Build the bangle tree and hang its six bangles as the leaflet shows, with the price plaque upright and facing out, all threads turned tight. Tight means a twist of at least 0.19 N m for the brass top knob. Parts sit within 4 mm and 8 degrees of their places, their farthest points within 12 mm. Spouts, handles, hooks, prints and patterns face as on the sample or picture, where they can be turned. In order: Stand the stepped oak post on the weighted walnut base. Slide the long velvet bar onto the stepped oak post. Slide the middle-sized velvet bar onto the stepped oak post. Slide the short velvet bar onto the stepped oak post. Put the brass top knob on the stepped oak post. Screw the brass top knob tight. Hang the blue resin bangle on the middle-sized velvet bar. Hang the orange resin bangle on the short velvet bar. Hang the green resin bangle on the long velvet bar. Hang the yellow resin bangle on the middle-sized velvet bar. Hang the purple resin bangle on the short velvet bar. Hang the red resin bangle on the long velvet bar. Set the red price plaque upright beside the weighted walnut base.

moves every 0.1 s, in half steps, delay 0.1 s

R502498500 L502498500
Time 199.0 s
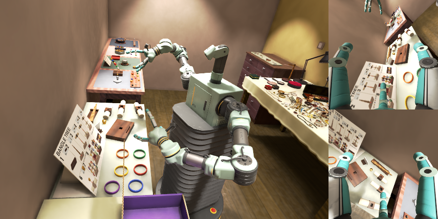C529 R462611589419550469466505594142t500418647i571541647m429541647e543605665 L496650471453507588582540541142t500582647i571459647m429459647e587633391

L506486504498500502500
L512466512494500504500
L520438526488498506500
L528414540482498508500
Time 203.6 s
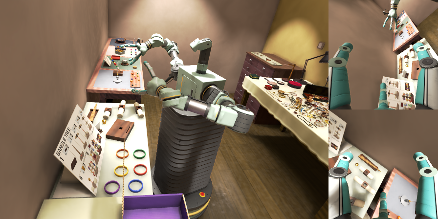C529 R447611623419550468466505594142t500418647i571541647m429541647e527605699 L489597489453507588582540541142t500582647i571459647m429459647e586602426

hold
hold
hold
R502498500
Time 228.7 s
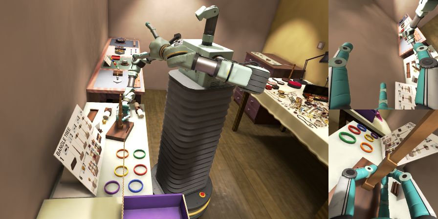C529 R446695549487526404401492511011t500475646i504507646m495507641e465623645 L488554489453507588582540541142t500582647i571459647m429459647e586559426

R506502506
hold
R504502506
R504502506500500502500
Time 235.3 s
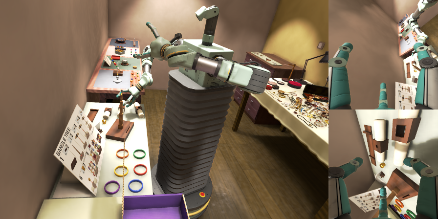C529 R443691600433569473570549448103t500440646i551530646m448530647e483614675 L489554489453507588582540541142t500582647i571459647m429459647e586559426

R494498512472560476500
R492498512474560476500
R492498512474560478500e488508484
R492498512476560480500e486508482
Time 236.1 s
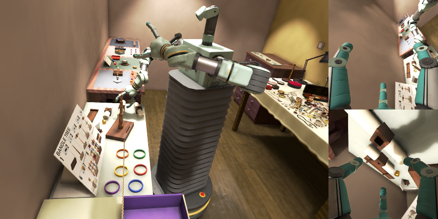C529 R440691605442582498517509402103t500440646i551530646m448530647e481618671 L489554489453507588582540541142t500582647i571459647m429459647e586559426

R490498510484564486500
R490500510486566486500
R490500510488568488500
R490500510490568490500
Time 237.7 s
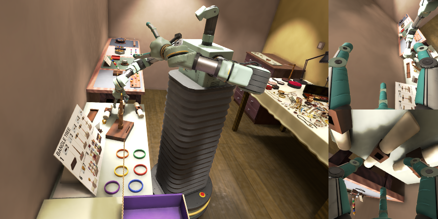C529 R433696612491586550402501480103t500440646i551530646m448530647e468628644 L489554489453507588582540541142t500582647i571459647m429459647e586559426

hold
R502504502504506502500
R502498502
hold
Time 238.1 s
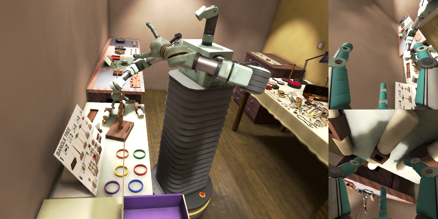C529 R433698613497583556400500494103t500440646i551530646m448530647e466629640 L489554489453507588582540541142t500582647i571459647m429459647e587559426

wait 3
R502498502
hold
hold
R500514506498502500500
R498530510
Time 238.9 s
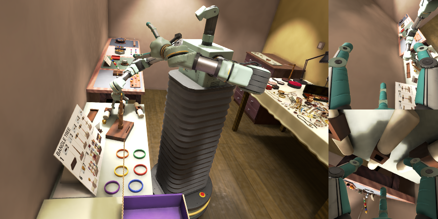C529 R433699613496583556400500494103t500440646i551530646m448530647e467629640 L489554489453507588582540541142t500582647i571459647m429459647e587559426

R498542512496502500500
R500542510496502500500
R500538510
R502534510t500507500i496498500m503498500
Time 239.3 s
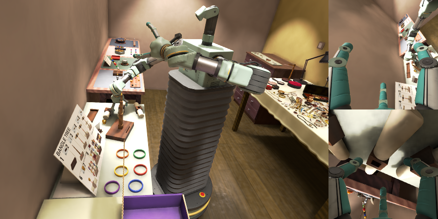C529 R432706615497584554400500495103t500440646i551530646m448530647e468632640 L489554489453507588582540541142t500582647i571459647m429459647e586559426

R500526510500500500500t500508500i495497500m504498500
R502522508m504498500
R502514504t500502500i495497500m504498500
R502508502t500496500i495497500m504497500
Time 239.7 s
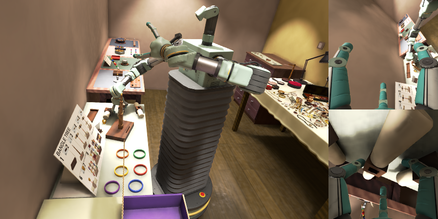C529 R432711616498584554400500495093t500447646i547527646m452528647e470634639 L489554489453507588582540541142t500582647i571459647m429459647e586559426

Rm504497500
R502502500i496497500m504497500
Rt500498500i496497500m504498500
R502502502i496497500m504498500
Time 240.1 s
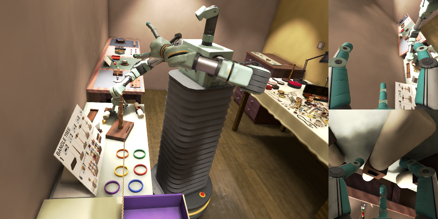C529 R432712616498584554400500495088t500443646i542524646m456525647e470635638 L489554489453507588582540541142t500582647i571459647m429459647e586559426

Ri496498500m504498500
R502500502i496498500m504498500
Ri496498500m504498500
Ri496498500m504498500
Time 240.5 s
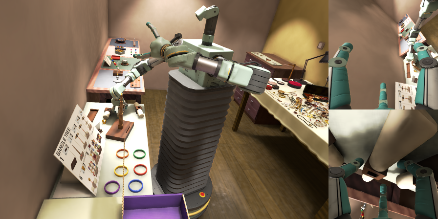C529 R432712616498584554400500495082t500442646i538522646m460523647e470635638 L489554489453507588582540541142t500582647i571459647m429459647e586559426

Ri496498500m504497500
Ri496498500m504497500
Ri496498500m504497500
Ri496498500m505498500
Ri496497500m505498500
Ri496497500m505498500
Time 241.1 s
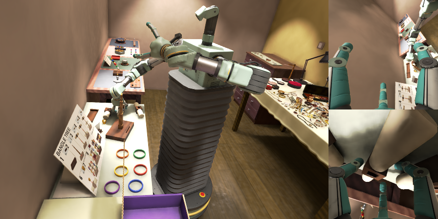C529 R432713616498584554400500495073t500442646i532519647m466519647e470635638 L489554489453507588582540541142t500582647i571459647m429459647e586559426

Ri496497500m505497500
Ri496498500m505497500
Ri496498500m505497500
Ri496498500m505497500
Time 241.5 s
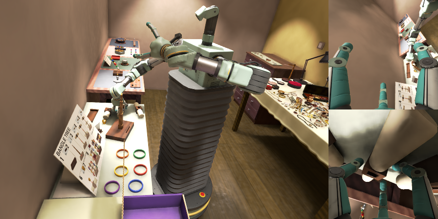C529 R432713616498584554400500495064t500442646i527515646m473516647e470635638 L489554489453507588582540541142t500582647i571459647m429459647e586559426

Ri496498500m505497500
Ri496498500m505497500
Ri496498500m505497500
Ri496498500m505497500
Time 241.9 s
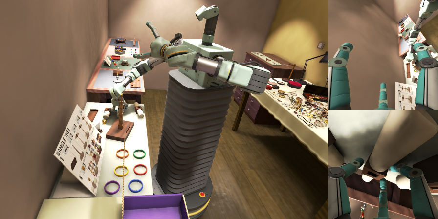C529 R432713616498584554400500495056t500442646i523513646m478513647e470635638 L489554489453507588582540541142t500582647i571459647m429459647e586559426

Ri496498500m505497500
Ri496498500m505497500
Ri496497500m505497500
Ri496497500m505497500
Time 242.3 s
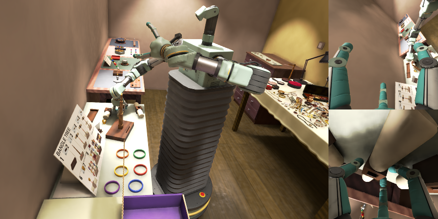C529 R432712616498584554400500495049t500442646i518511647m484510647e470635638 L489554489453507588582540541142t500582647i571459647m429459647e586559426

Ri496497500m505497500
Ri496498500m505497499
Ri495498500m506496499
R502498500i495498500
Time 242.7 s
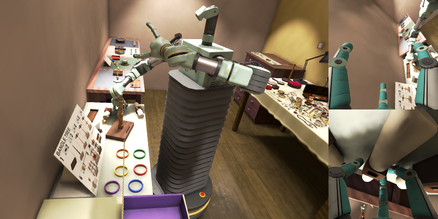C529 R432712616498584554400500495043t500442646i514508647m488507647e470635638 L489554489453507588582540541142t500582647i571459647m429459647e586559426

Ri495497500m505497500
Ri495497500m505497500
Ri495497500m505497500
Ri495497500m504497499
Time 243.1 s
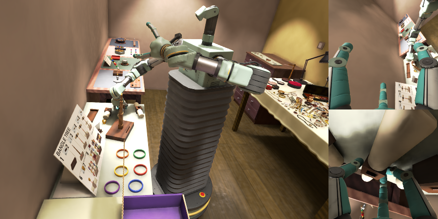C529 R432713616498584554400500495035t500442646i509505647m493505647e470635638 L489554489453507588582540541142t500582647i571459647m429459647e586559426

Rt500505500i496498498m504497497
Rt500513499i488493492m513492491
Rt500522498i479489484m522488483
R502494502t500527496i474486478m527485477
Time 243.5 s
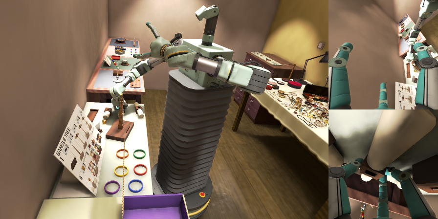C529 R432713616498584554400500495029t500445646i506503646m495503647e470635638 L489554489453507588582540541142t500582647i571459647m429459647e586559426

R502478502i475486479m527485478
R500460502498498500500i474486479
R496442498492488500500t500525496
R492430494486478498500
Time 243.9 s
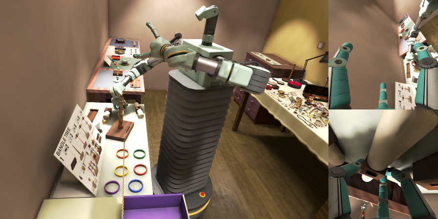C529 R432710616497584554400500495027t500446646i506503646m496503646e470634639 L489554489453507588582540541142t500582647i571459647m429459647e586559426

R482418488478462498500
R472408480472450498500
R466400472470442498500
R462398466472438500500
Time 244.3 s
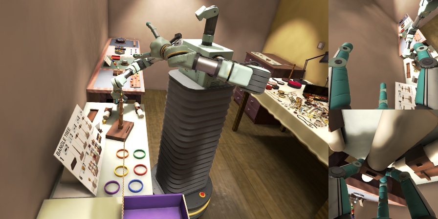C529 R429698614489590543403499476027t500447646i506503646m496503646e469627648 L489554489453507588582540541142t500582647i571459647m429459647e587559426

R464398462476436502500
R466400460478434502500
R472402458482434504500
R474406458484434506500
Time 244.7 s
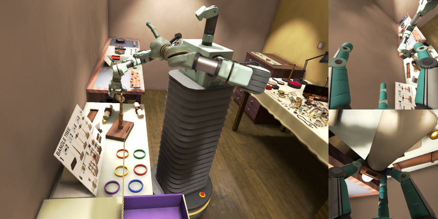C529 R422681607477595522419493442027t500447646i506503646m496503646e469619656 L489554489453507588582540541142t500582647i571459647m429459647e586559426

R480410456486432508500
R482412454488432508500
R488414454490432510500
R494418452492432512500
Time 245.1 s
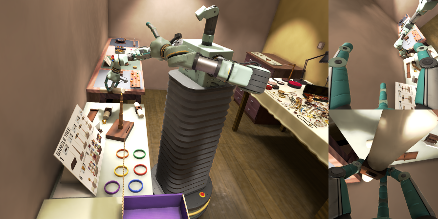C529 R418665599468595502448484416027t500447646i506503646m496503646e469613660 L489554489453507588582540541142t500582647i571459647m429459647e586559426

R498422450494432514500
R504426450496432514500
R510430450498432514500
R514432450498434516500
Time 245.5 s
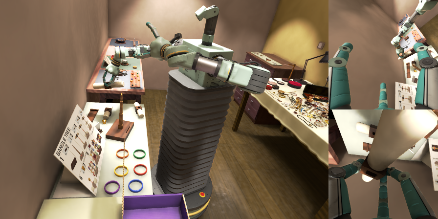C529 R416652590464592484487478403027t500447646i506503646m496503646e469609661 L489554489453507588582540541142t500582647i571459647m429459647e586559426

R522438448500434516500
R528440446500434516500
R536444446502432518500
R544448444502432518500
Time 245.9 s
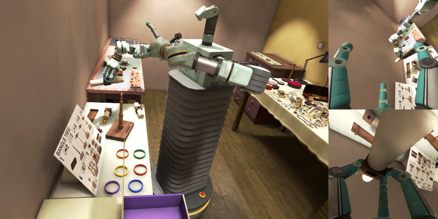C529 R419641580465589469527478406027t500447646i506503646m496503646e467607660 L489554489453507588582540541142t500582647i571459647m429459647e586559426

R552454444504432518500
R560460443504434518500e484508470
R573468441504434518500
R583472439504434518500
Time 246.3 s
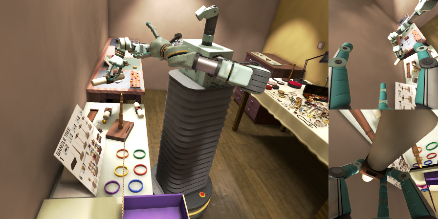C529 R428634570471586458564485425027t500447646i506503646m496503646e465607658 L489554489453507588582540541142t500582647i571459647m429459647e586559426

R597480439504434518500
R609488439504434516500
R617500441504438514500
R616508445504444512500
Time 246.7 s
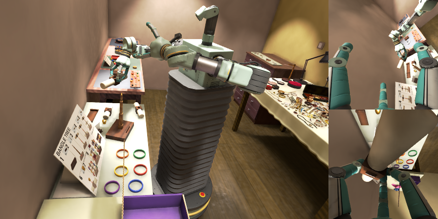C529 R443630559480584450589494455027t500447646i506503646m496503646e463608652 L489554489453507588582540541142t500582647i571459647m429459647e586559426

R602512455502458508500e486528450
R580514467500474504500
R548510480500488502500
hold
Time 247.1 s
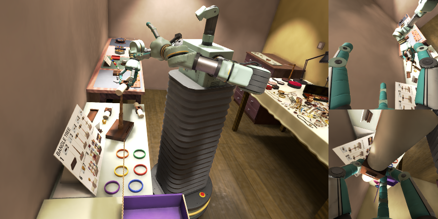C529 R461632550490584447598500481027t500447646i506503646m496503646e460612644 L489554489453507588582540541142t500582647i571459647m429459647e586559426

R508498500
hold
hold
R482500498
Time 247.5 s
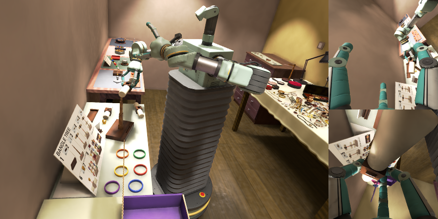C529 R464633549490584447599501483027t500447646i506503646m496503646e460613643 L489554489453507588582540541142t500582647i571459647m429459647e586559426

R464502496500502502500
R458506494
R464508496498502502500
R474512498498502502500
